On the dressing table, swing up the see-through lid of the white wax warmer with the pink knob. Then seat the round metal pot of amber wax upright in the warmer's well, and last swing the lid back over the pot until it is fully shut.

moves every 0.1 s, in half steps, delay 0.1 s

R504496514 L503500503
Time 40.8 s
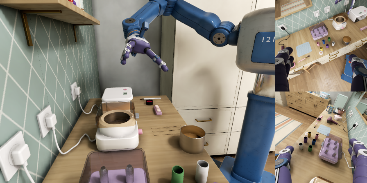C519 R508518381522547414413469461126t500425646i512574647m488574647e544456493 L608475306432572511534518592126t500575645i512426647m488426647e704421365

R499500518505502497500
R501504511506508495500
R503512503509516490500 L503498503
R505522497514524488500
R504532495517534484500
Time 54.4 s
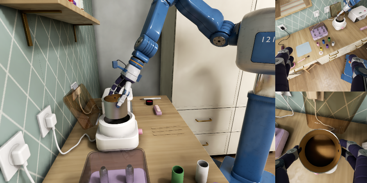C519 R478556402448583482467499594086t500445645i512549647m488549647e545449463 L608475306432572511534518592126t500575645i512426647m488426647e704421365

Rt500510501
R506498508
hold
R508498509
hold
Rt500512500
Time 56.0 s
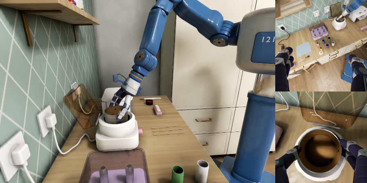C519 R478570402448583482467499594087t500445645i512549647m488549647e541456457 L608475306432572511534518592126t500575645i512426647m488426647e704421365

R505502510t500499500i500501500m500501500
R505500510t500497500i500503500m500503500
Rt500496500i500505500m500505500
Rt500491500i500512500m500512500
Rt500495500i500510500m500510500
Rt500498500
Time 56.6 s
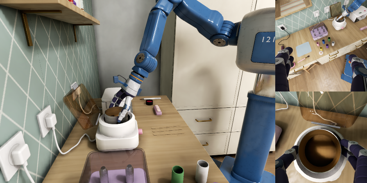C519 R478571402448583482467499594099t500439645i512555647m488555647e541456456 L608475306432572511534518592126t500575645i512426647m488426647e704421365

Rt500502500m500502500
hold
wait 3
R507474511t500489500i500512500m500511500
R506446514500504500500t500491502i500510501m500509501
R489428524500512500500t500493501i500509500m500510500
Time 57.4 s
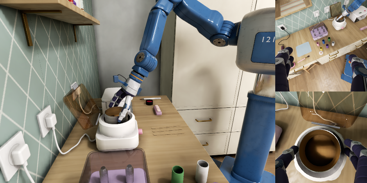C519 R478568402448583482467500594112t500435645i512564647m488564647e541455458 L608475306432572511534517592126t500575645i512426647m488426647e704421365

R467420532501518498500t500495500i500504500
R447420536501526496500
R437426537501530496500
R430426540501534496500
R430428540501534496500
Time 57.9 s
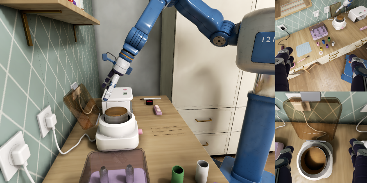C519 R467548408447584491485500599126t500425646i512574647m488574647e545449465 L608475306432572511534518592126t500575645i512426647m488426647e704421365

R432430538501532496500
R430434538501530496500
R427468526501522496500
R427504514501514498500
R448534507
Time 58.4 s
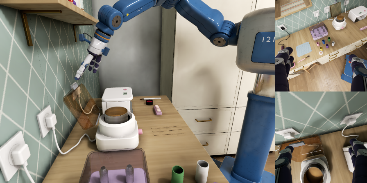C519 R445532416451587506512500599126t500425646i512574647m488574647e542454457 L609475306432572511534518592126t500575645i512426647m488426647e704421365

R479546508
R509532511
R531508514501500504500
R547486516503498505500
R559472518503496505500
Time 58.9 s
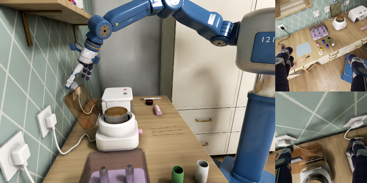C519 R439540415450587507513500599126t500425646i512574647m488574647e539462452 L608475306432572511534517592126t500575645i512426647m488426647e704421365

R576468519505494506500
R592470519505490506500
R604482521507490506500
R608496522507490506500
R607514519507488506500
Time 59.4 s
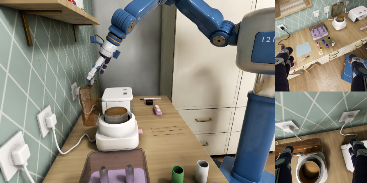C519 R459533417444583505505498600126t500424646i512574647m488574647e547446469 L608475306432572511534517592126t500575645i512426647m488426647e704421365

R603530518507488506500
R595548518507490506500
R587562518507490506500
R575570516508488507500
R566580516508488507500
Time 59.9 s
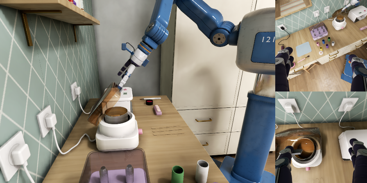C519 R485542419437578502494493600126t500425646i512574647m488574647e549444480 L608475306432572511534517592126t500575645i512426647m488426647e704421365

R548580512507490506500
R534576510505490506500
R518562510503492503500
R510550509503494503500
R506538508
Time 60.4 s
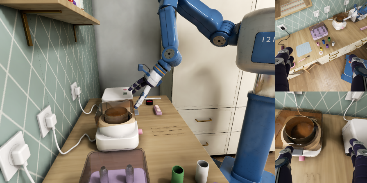C519 R497563420432574499485487598126t500424646i512574647m488574647e543451468 L608475306432572511534518592126t500575645i512426647m488426647e704421365

R504528507502498501500
hold
R502502509500500500500
hold
hold
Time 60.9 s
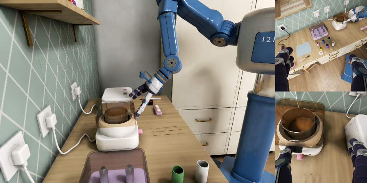C519 R498569420431573498483487598126t500424646i512574647m488574647e542454462 L609475306432572511534518592126t500575645i512426647m488426647e704421365

R518478510t500501500
R539452510502502501500
R555432510498506501500
R566424511494510500500
R561430512492510500500
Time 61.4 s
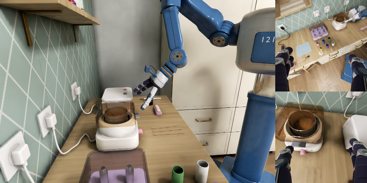C519 R505561420431573498484488598126t500425646i512574647m488574647e546447464 L608475306432572511534517592126t500575645i512426647m488426647e704421365

R547444510494508500500
R525470507496506499500
R507490506
hold
hold
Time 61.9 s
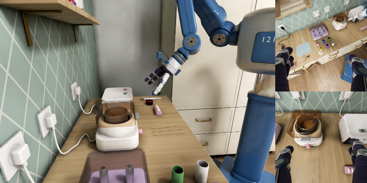C519 R516549420431573498490493599126t500425646i512574647m488574647e557435464 L609475306432572511534518592126t500575645i512426647m488426647e704421365

hold
R502498509
R501498511
hold
R499498510
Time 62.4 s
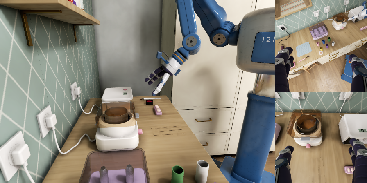C519 R516549421432573498490493599126t500425646i512574647m488574647e557435464 L608475306432572511534518592126t500575645i512426647m488426647e704421365

hold
hold
hold
hold
hold
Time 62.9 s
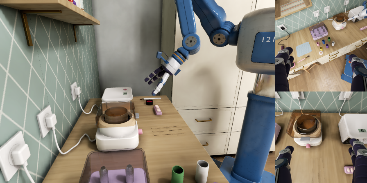C519 R516549421432573498490493599126t500425646i512574647m488574647e557435465 L608475306432572511534518592126t500575645i512426647m488426647e704421365

hold
hold
hold
hold
hold
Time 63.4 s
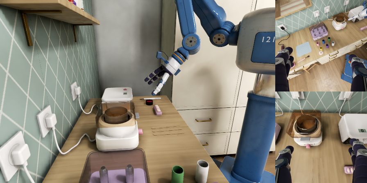C519 R516549421432573498490493599126t500425646i512574647m488574647e557435465 L608475306432572511534518592126t500575645i512426647m488426647e704421365

done
